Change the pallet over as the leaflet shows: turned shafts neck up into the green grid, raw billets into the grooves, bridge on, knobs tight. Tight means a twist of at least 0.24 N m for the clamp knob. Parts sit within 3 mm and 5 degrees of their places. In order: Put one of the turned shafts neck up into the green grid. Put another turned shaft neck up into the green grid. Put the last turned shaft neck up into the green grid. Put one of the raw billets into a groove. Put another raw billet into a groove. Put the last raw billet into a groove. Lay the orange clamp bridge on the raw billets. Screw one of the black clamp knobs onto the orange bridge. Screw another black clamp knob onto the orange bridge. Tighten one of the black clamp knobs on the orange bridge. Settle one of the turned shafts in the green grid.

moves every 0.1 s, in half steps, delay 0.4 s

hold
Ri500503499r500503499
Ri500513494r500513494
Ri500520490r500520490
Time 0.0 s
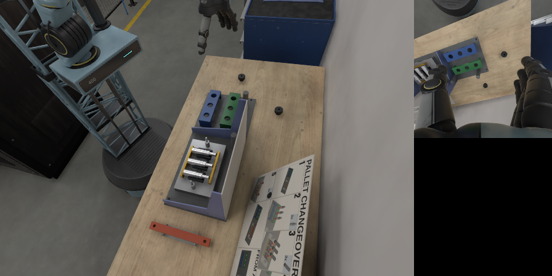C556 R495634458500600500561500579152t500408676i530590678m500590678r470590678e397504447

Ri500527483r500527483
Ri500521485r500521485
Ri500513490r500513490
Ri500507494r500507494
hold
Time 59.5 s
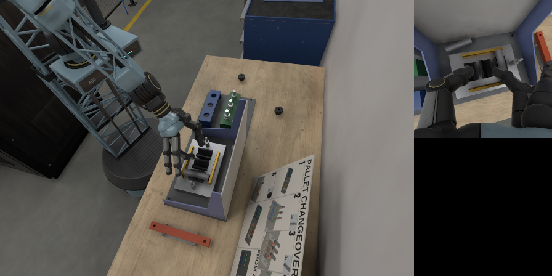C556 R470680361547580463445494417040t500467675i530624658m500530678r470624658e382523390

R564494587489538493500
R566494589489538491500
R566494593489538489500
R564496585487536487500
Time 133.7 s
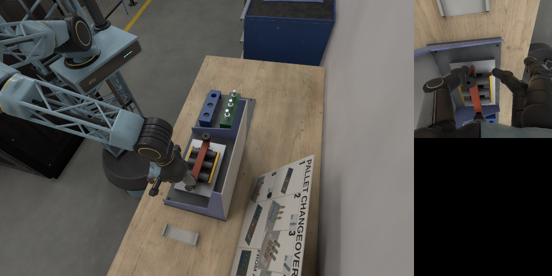C556 R453683327500600500409500541046t500461677i530595676m500530678r470594676e354562352

R519500532500480502500t500498500
R526500520500482502500t500496501
R531502509500482500500t500494502
R532502495500482500500t500493502
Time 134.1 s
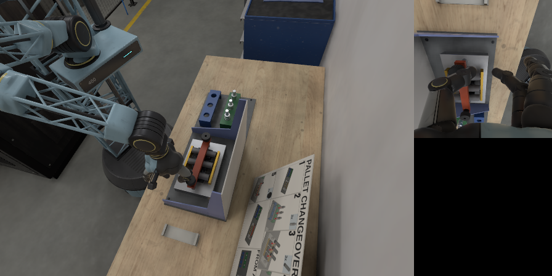C556 R450683334500600500404500529032t500475674i530595676m500530678r470594676e349561352

R532500481500482500500t500492502
R529502469500484500500t500491502
R518502456500484500500t500491502
R505502447500484500500
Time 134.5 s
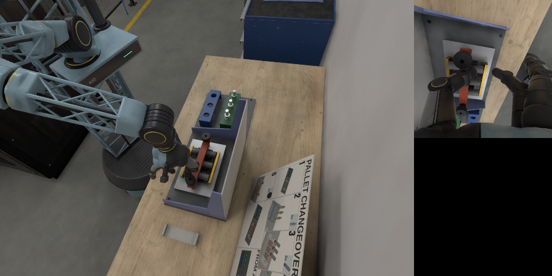C556 R456683338500600500401500516032t500474674i530595676m500530678r470594676e353562352

R493502446500484500500
R484502455498484500500t500503499
R475500462498484500500t500506499
R468500475500484500500t500508499
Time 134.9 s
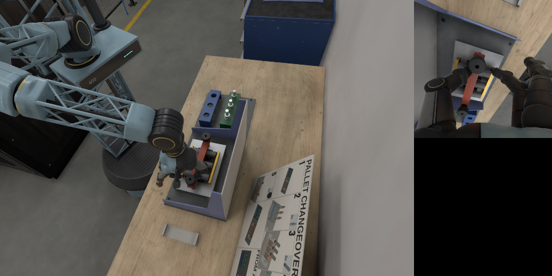C556 R462683332500600501400500502044t500463676i530595676m500530678r470594676e357567350

R463500485500484500500t500510498
R460500501500482500500t500512498
R465500517500480500500t500512498
R475500530500480500500t500508498
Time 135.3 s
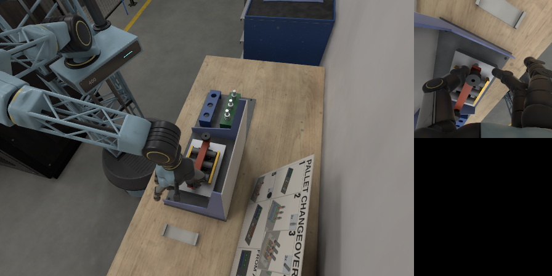C556 R459683323500600500401500490048t500459677i530595676m500530678r470594676e355571348

R485500535500480500500
R495500537500482500500t500499500
R507500534500482502500t500497501
R518500527500482502500t500495502
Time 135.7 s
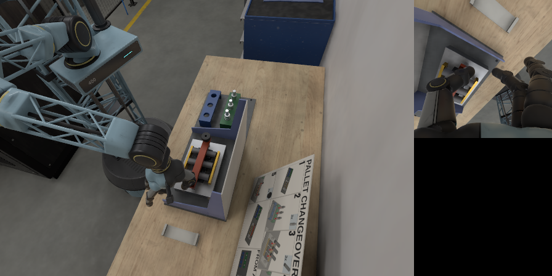C556 R452683323500600500402500478035t500472674i530595676m500530678r470594676e348570348

R528502520500482500500t500494502
R535502507500482500500t500492502
R540500493500482500500t500491502
R540500478500482500500t500491502
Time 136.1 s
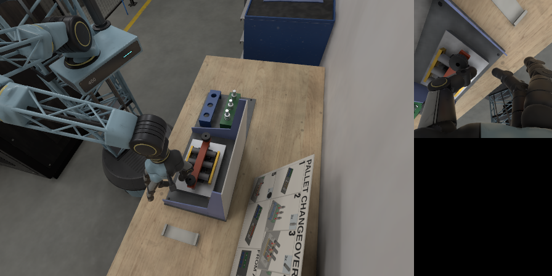C556 R451683331500600500406500465032t500474673i530595676m500530678r470594676e346569349

R535502467500486500500t500492502
R520502472500492500500
Rt500501500
Rt500503499
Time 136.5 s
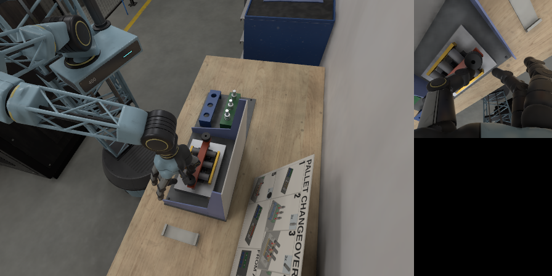C556 R458683333500600500412500452038t500468675i530595676m500530678r470594676e351571348

Rt500505499
R497500494t500506499
R500500480t500507499
R501502466t500508498
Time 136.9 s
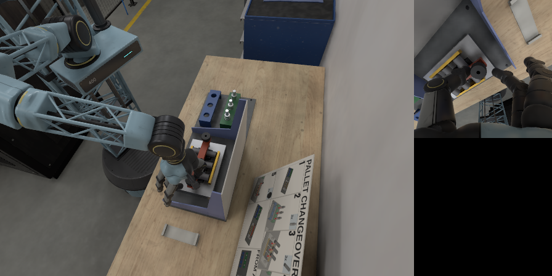C556 R462683329500600501415500447045t500461677i530595676m500530678r470594676e355574347

R494502458t500510498
R483500461t500511498
R469500471t500513497
R460500483t500514497
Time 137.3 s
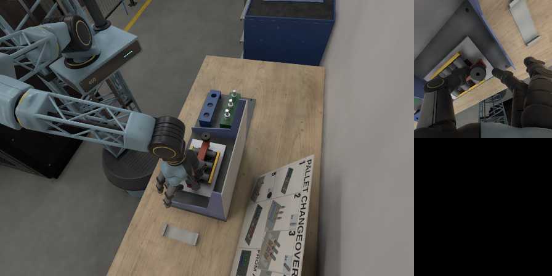C556 R463683327500600501415500447045t500461677i530595676m500530678r470594676e356575346

R456500500t500514497
R455500516t500512497e460494501
R466500529
R477502534t500499500
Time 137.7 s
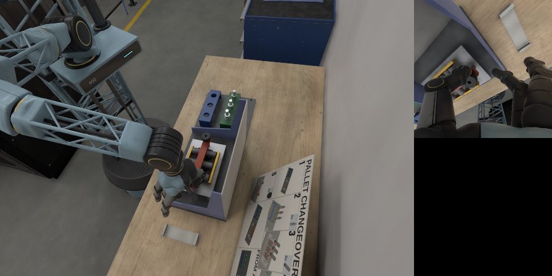C556 R461684319500600500414500448044t500463676i530595676m500530678r470594676e355576346

R487500537t500496501
R499500538t500494502
R515500533t500492502
R524500526t500492502
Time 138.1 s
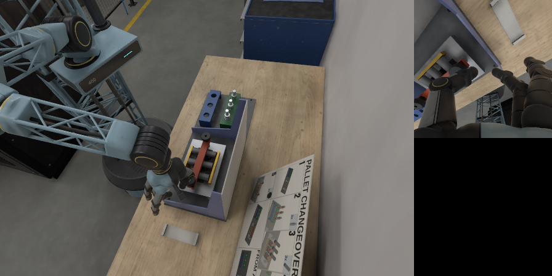C556 R452684323500600500415500448029t500478673i530595676m500530678r470594676e347575346

R533500513t500490502
R540500501t500489503
R541500484t500489502
R538502471
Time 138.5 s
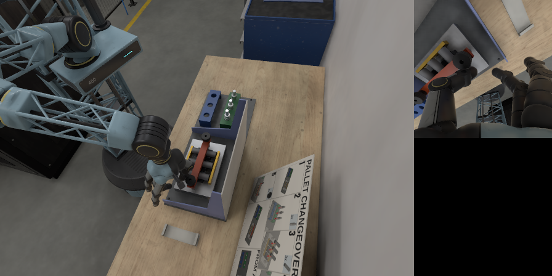C556 R453684330500600500415500448031t500476673i530595676m500530678r470594676e346572347

R526506478t500498500
R518504496t500502500
Rt500504500
Rt500505500i500510495r500510495
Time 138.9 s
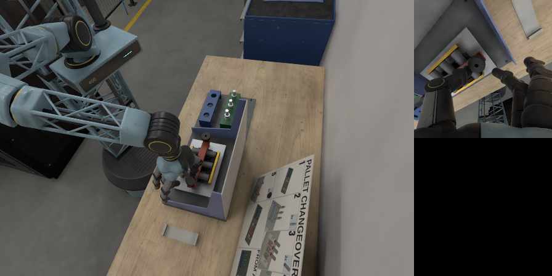C556 R460683331500600501415500447044t500463676i530595676m500530678r470594676e352573347

Ri500517491m500501501r500520489
R500500500t500502500i500517490r500520488
Rt500501500i500521485m500499500r500521485
R504500502t500500499m500495500r500513490
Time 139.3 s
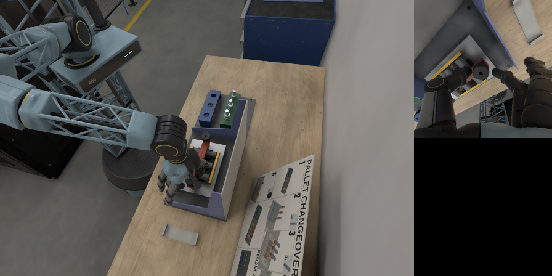C556 R463684329500600501415500447043t500464676i530595676m500530678r470595676e356575346

R506500503500502500500t500500499m500495500
R504500504500504500500t500499500m500495500
R502500502500508500500m500495500r500501499
R500500500500512500500t500502500m500496499
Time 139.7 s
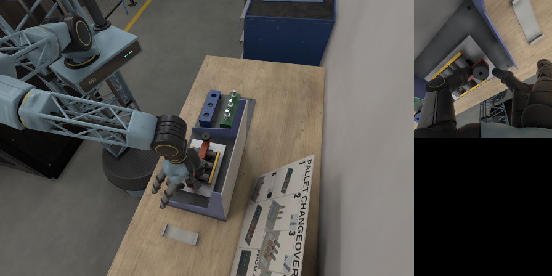C556 R463684329500600500415500448041t500465676i530619662m500530678r470620661e356575346

R500500500500516500500t500510498i500495504m500486495r500496504
R500500502500528500500t500518495i500493506m500474489r500493506
R502498502500542500500t500522492i500492506m500467484r500493506
R502498502500550500500t500520493i500492506m500468485r500492506
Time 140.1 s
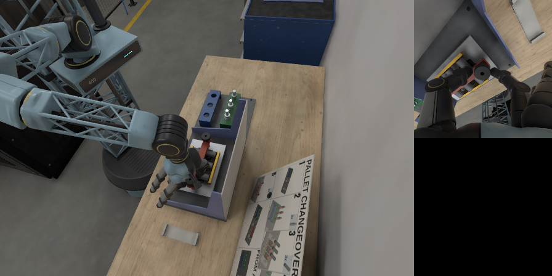C556 R464684330500600500413500451037t500465676i530624657m500525678r470624657e357575347

R502498502500552500500t500521493i500492506m500466484r500492506
R502496502500554500500i500492505r500492506e506486505
R502496502500554500500i500492505r500492505
R500498502500552500500i500492505r500492505
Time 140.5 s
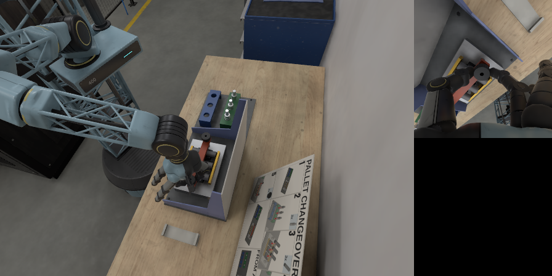C556 R464685330500600500404500474028t500471674i530617663m500522677r470618663e358573347

R502498502500552500500i500492505r500493504
R502496500500552500500i500492504r500493504
R502498500500552500500i500492504
R500498500500552500500i500494503r500496502
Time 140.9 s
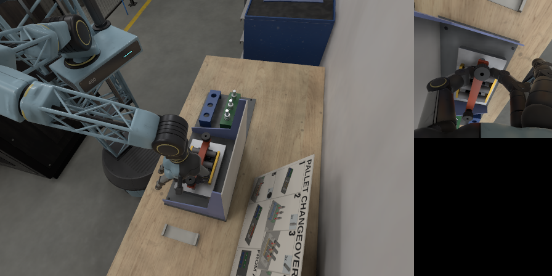C556 R464685330500600501401500512028t500471675i530607670m500522677r470608670e360569349

R500496500500552500500
R500498500500540500500r500497501
R502498500500526500500
R500500500500498500500r500497501
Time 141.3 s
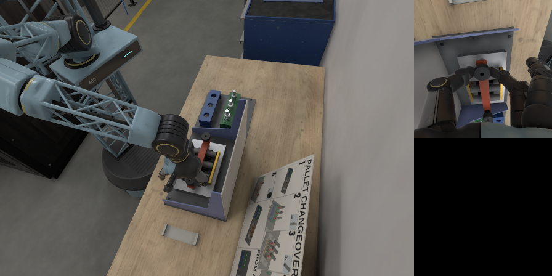C556 R464685330500600500412499548028t500471675i530597675m500523677r470600674e362566351

hold
hold
hold
hold
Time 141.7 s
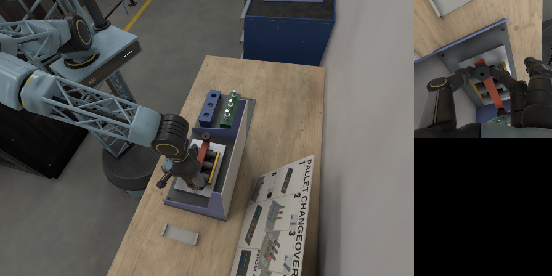C556 R464685330500600500425499566028t500471675i530595676m500523677r470597676e364563352

Rt500517494m500472488r500499500
R500502500t500506498m500489496
Rt500499500m500500501r500501500
Rm500501500r500501500
Rt500499500
R500498500m500500499
R500484502500500500500t500498500m500501500
R500468504t500494500i500508496m500507500r500508496
R503452512500498500500t500493500i500517491m500509500r500517491
R508448523t500496501i500517490m500507501r500519488
